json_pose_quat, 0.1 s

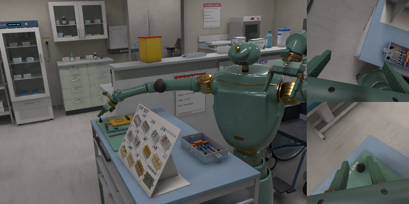R 421 -899 66, 28 -66 -69, -92 -40 0, 38. L 477 262 389, 41 -17 -90, -38 -93 1, 110. Base. Camera 1574 504 679, -75 -60 -29, -61 79 -5
{"right": {"position": [0.421, -0.899, 0.066], "rotation": [0.217, 0.769, -0.505, 0.327], "gripper": 0.038}, "left": {"position": [0.477, 0.262, 0.389], "rotation": [0.047, 0.955, -0.187, 0.224], "gripper": 0.110}, "base": [0.000, 0.000, 0.000]}

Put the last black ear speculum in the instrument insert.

{"right": {"position": [0.421, -0.898, 0.055]}}
